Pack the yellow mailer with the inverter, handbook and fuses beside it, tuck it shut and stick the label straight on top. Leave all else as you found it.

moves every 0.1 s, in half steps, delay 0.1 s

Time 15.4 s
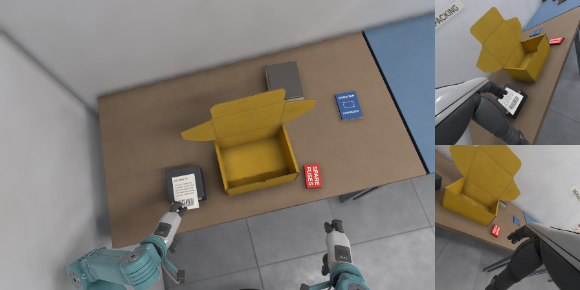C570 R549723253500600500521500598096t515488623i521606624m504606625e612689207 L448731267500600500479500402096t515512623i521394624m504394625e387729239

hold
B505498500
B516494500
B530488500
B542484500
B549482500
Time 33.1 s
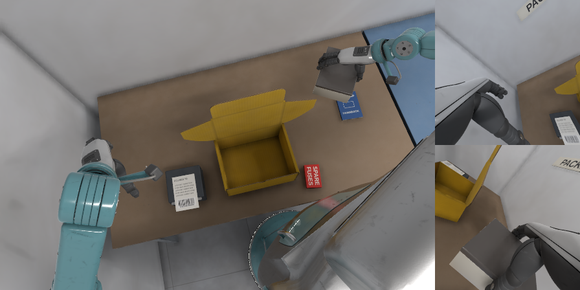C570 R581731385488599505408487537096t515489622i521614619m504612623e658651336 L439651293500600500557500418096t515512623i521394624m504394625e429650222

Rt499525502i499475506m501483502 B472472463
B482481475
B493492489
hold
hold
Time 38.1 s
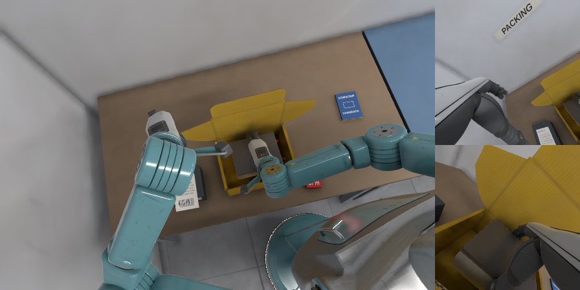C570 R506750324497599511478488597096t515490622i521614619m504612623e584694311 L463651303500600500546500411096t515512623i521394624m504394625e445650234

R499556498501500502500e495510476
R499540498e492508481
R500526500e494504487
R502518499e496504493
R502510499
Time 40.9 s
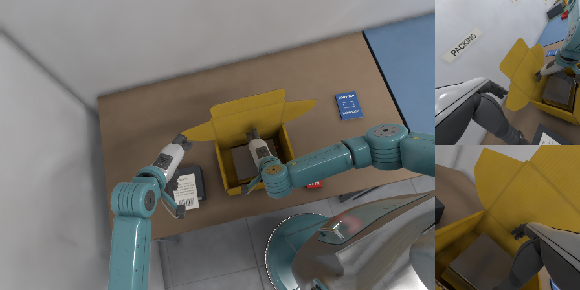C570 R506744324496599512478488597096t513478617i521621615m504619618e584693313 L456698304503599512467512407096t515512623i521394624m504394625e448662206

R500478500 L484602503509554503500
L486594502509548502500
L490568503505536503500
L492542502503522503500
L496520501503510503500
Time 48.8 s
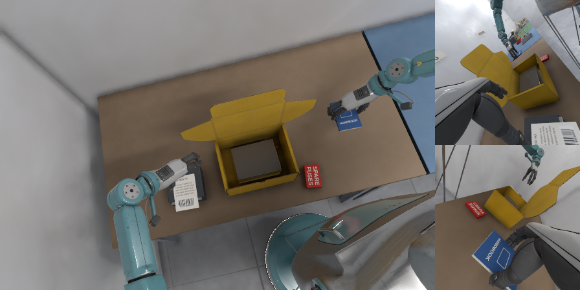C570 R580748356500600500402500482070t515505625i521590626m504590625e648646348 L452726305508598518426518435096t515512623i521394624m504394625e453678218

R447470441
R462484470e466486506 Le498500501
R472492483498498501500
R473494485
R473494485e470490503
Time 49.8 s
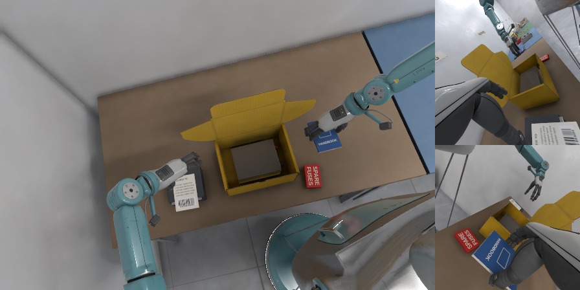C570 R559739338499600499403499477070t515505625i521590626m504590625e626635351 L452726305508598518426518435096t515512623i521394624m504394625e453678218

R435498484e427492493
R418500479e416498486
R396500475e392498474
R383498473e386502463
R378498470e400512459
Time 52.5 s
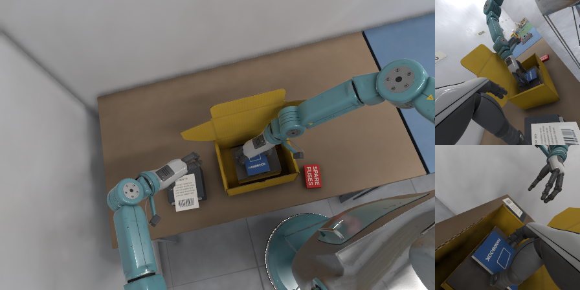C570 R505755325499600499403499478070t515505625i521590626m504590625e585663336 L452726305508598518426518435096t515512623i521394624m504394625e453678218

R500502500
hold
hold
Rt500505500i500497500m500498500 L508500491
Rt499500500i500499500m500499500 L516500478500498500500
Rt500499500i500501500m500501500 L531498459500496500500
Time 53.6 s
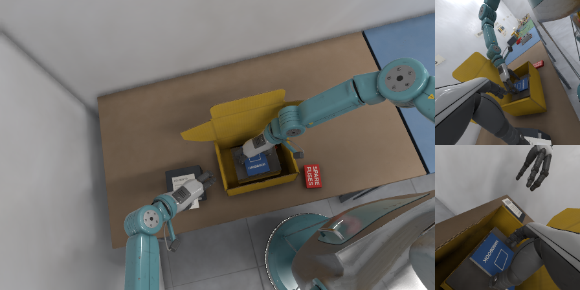C570 R505752325499600500402499478076t515502625i521593626m504593625e586662337 L465725289506598518430517431096t515512623i521394624m504394625e452667197

R515434502507494502500i500508499e474382497 L538498453
R532448503512490505500t501495499 L525500472498498499500
R539468503512490505500e489422491 L511500488
R533486505509492503500t500499500e507462502 L503500497500500500500
R522498504507494502500e513492509
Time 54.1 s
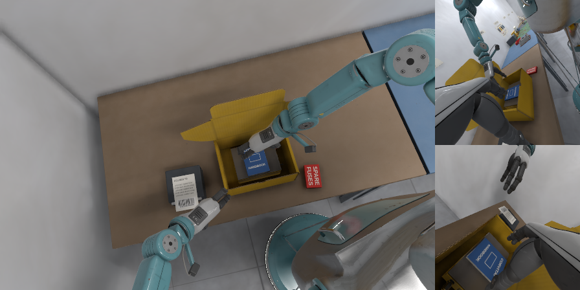C570 R510738326496600506404498472096t515490624i521603625m504604625e580635336 L474725278506598517432517428096t515512623i521394624m504394625e450650190

R509500502
R500498500
hold
hold
B500505495
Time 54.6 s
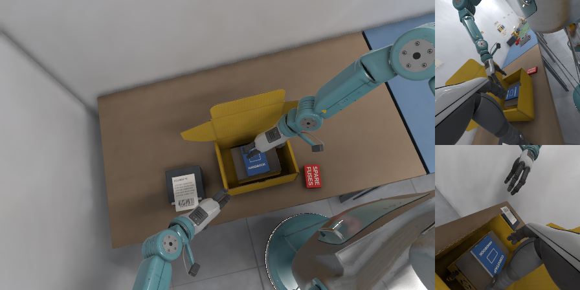C570 R513737326495599509405498470096t515490624i521604625m504604625e582633337 L474725278505598518432517428096t515512623i521394624m504394625e450650190

B499518483
B498533469
B498545458
B499552451
B499555448
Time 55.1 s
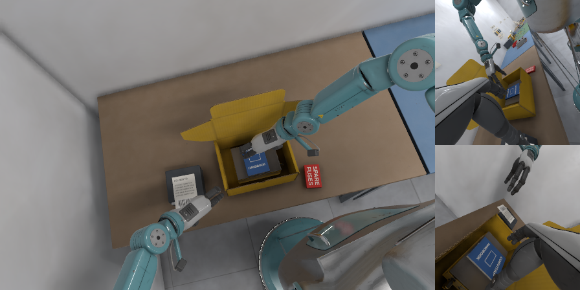C570 R510737325495599510402498478096t515490624i521604625m504604625e579634330 L466725280507598517426516434096t515512623i521394624m504394625e435650195

B499552450
B499544458
B499531470
B499516484
hold
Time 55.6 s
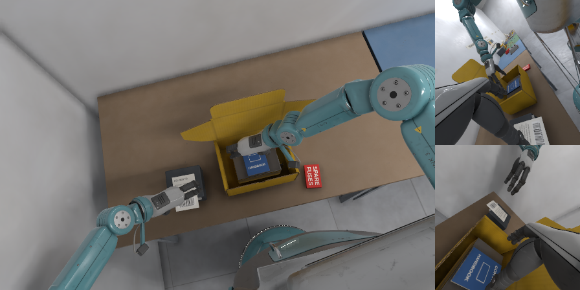C570 R501737323498599510400498495096t515490624i521604625m504604625e570634316 L450725286510598516416517448096t515512623i521394624m504394625e406650208

hold
hold
hold
hold
hold
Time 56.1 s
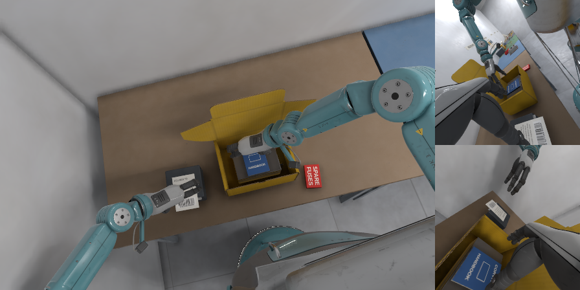C570 R501737324497599510400498496096t515490624i521604625m504604625e570634316 L451725287510598516416517449096t515512623i521394624m504394625e405650209

hold
R517500501498506501500e514496504
R538500501497516503500e535494510
R570500504495528506500e565494520
R600500505494540506500e595498523
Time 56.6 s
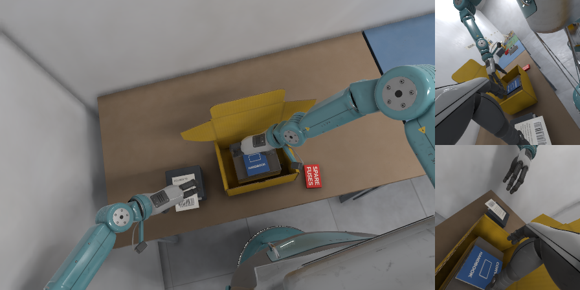C570 R505737324497600509400497501096t515490624i521604625m504604625e573633317 L450725287510598516416517449096t515512623i521394624m504394625e405650209

R618500504491546505500e617506521
R623502505491550505500e631516510
R623502505492550507500e637522498
R620504501492552507500e649538482
R605516493490556507500e643564467
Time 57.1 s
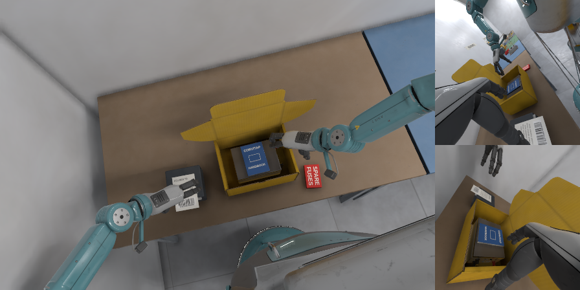C570 R535737325494600504410492543096t515490624i521604625m504604625e605635320 L450725287510598516416517449096t515512623i521394624m504394625e405650209

R584526489490560509500e620584455
R559540482490562509500e590596452
R535550477488562508500e556608452
R516558470488562508500e521610458
R504564465490562509500e489598470
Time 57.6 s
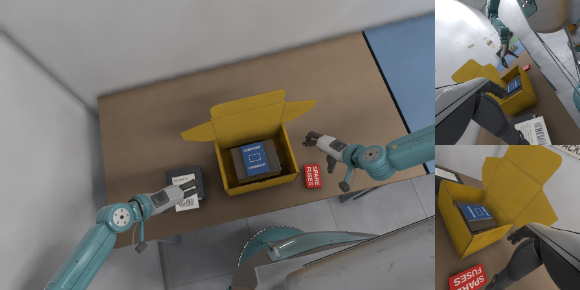C570 R555746321487599499447493584096t515490624i521604625m504604625e634658309 L450725287510598516416517449096t515512623i521394624m504394625e405650209

R495564464492562509500e466588479
R494562466492558509500e460580479
R496554478494538506500
R497540490497516503500
R499522498500504500500
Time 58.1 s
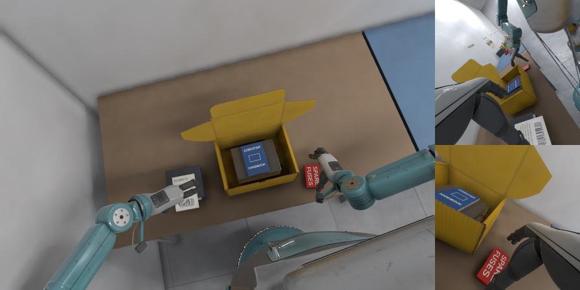C570 R554762312479598500495499600096t515490624i521604625m504604625e628680302 L450725287510598516416517449096t515512623i521394624m504394625e405650209

hold
hold
hold
R498512499t500505501i500496501m500494501
R498526501
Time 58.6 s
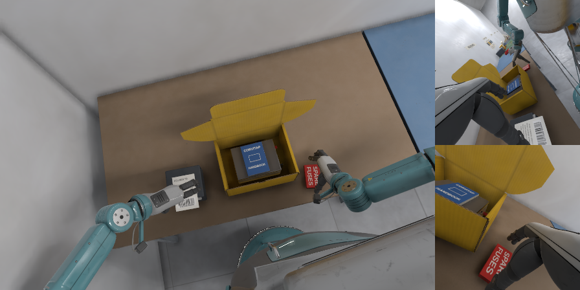C570 R554765312479598500497499600096t515490624i521603625m504604625e627682302 L450725287510598516416517449096t515512623i521394624m504394625e405650209

R500530500t500506500i500496500m500494500
R500528500t500503500i500497500m500495500
R500518500t500502500i500497500m500495500
Ri500496500m500495500
Rt500500499m500495500
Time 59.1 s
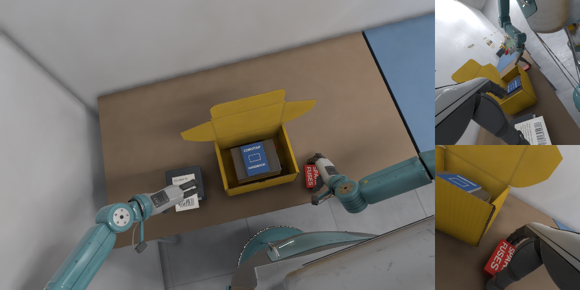C570 R554771312479598500497499600084t515497625i521597626m504595625e625685300 L450725287510598516416517449096t515512623i521394624m504394625e405650209

Rt500503500i500497500m500495500
Rt500504500i500497500m500495500
Rt500504500m500495500
Rt500499500i500497500m500501500
Ri500497500m500501500
hold
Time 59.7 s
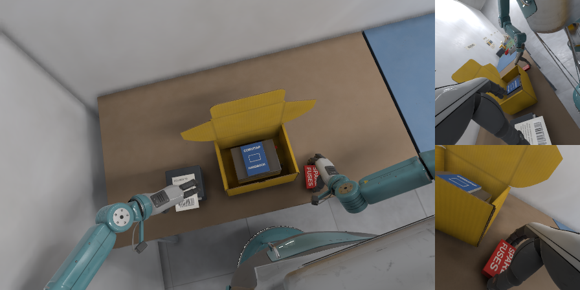C570 R554771312479598500497499600078t515498624i521591626m504591625e625685300 L450725287510598516416517449096t515512623i521394624m504394625e405650209

Ri500501500
Rt500505501i501500500m500499500
Rt500509501i500497500m500497500
Rt500512501i500494500m500496500
Rt500510501
Ri500494501m500495500
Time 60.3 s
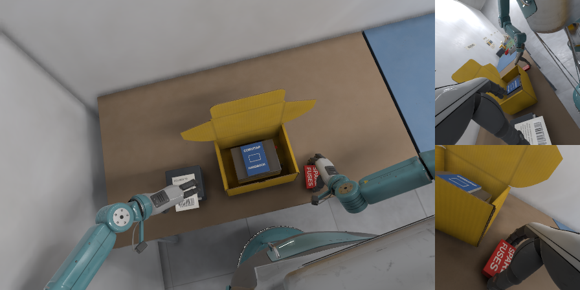C570 R554771312479598500497499600076t515500625i521590626m504591625e625685300 L450725287510598516416517449096t515512623i521394624m504394625e405650209

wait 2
Ri500494500e504506493
R499500498e518520471
Re528532454
Re528536448
Re525536444
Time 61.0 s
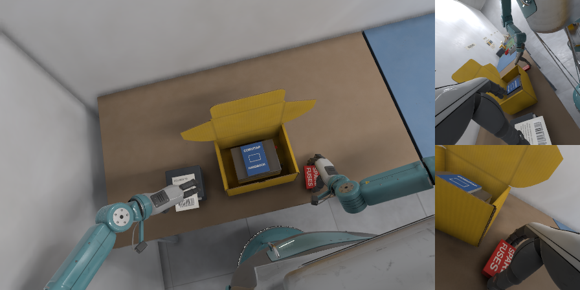C570 R554771312479598500497499600075t515500625i521590626m504590625e628689295 L450725287510598516416517449096t515512623i521394624m504394625e405650209

Re520534444
Re514532442
Re511532440
Re507532439
Re502532439
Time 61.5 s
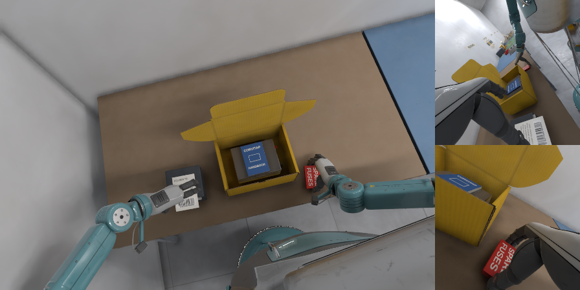C570 R554771312479598500497500600075t515500625i521590626m504590625e633698280 L450725287510598516416517449096t515512623i521394624m504394625e405650209

Re497530436
Re490530434
Re486528433
Re482526432
Re475526432
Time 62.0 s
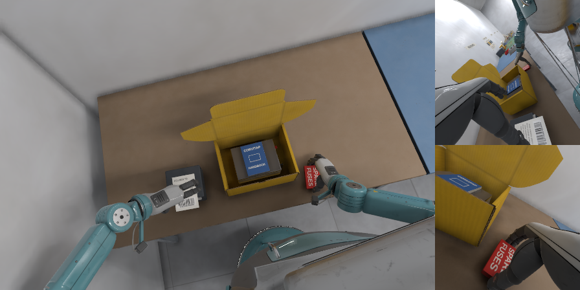C570 R554771312479598500497499600075t515500625i521590626m504590625e632706262 L450725287510598516416517449096t515512623i521394624m504394625e405650209

Re471524433
Re478516454
hold
R501500502
hold
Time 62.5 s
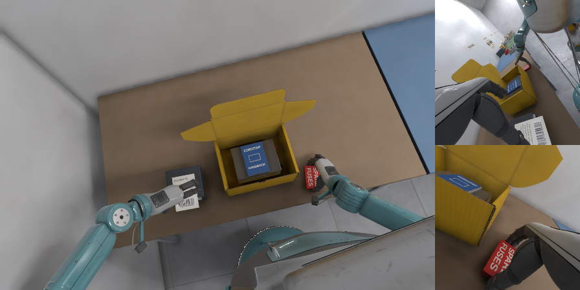C570 R554771312479598500497499600075t515500625i521590626m504590625e627711249 L450725287510598516416517449096t515512623i521394624m504394625e405650209

hold
R500484500
R500464500
R500440508
R503422518500496500500
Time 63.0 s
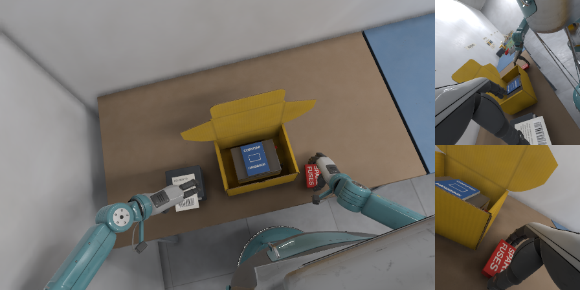C570 R554766312479598500497499600075t515500625i521590626m504590625e628710250 L450725287510598516416517449096t515512623i521394624m504394625e405650209

R505406536500490500500
R501402550500486500500
R474408552500486500500e488488577
R442424545500486500500
R410454527500486500500
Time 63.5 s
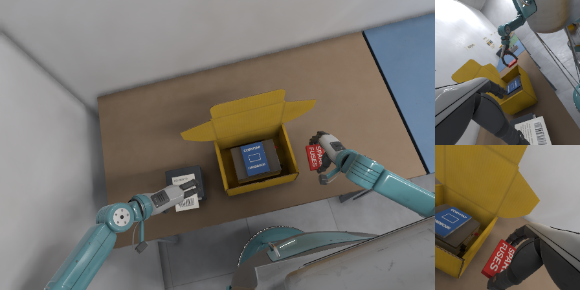C570 R551742323479598499487499599075t515500625i521590626m504590625e630707262 L451725287510598516416517449096t515512623i521394624m504394625e405650209

R388484511500490500500
R380496503500492500500
R379498501500492500500
R383500500500492500500e400500528
R393500499500494500500e411492523
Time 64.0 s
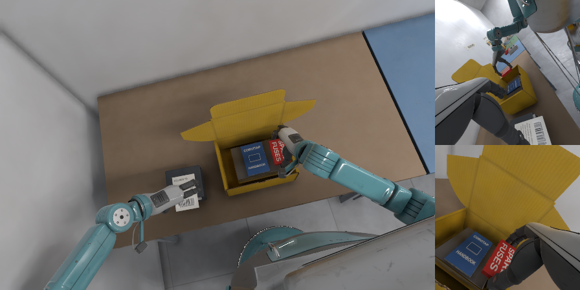C570 R521738325480598496478500598075t515500625i521590626m504590625e604711274 L450725287510598516416517449096t515512623i521394624m504394625e405650209

R421500501501496502500
R450498501501496502500
R477500499
hold
hold
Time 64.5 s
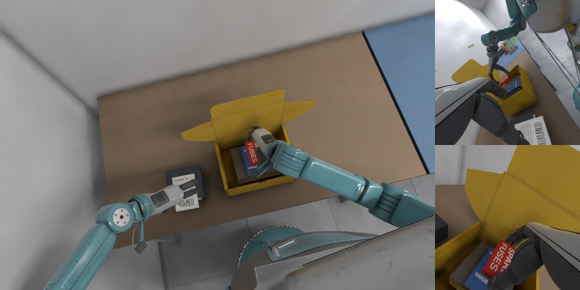C570 R505738325480598495475500597075t515500625i521590626m504590625e588709278 L450725287510598516416517449096t515512623i521394624m504394625e405650209

hold
R500512500
R501526502
R500542500
R500554500
R500550500
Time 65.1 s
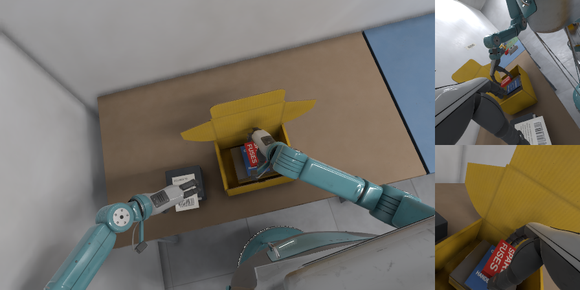C570 R505743326480598495475499597075t515500625i521590626m504590625e589709277 L450725287510598516416517449096t515512623i521394624m504394625e405650209

R500536500
R500524500
R500516500
R502510499
hold
